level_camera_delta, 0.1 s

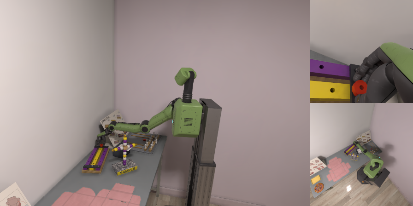R -432 827 1518, -4 100 -6, -93 -2 37, 22, tips 7 24 124, 25 59 126, 7 64 124, -10 43 55. Base. Camera 895, 2 26 96, 100 -6 0

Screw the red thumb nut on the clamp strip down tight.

R500501501500501500505t502497500i500504500m500504500r500500500 B500500500
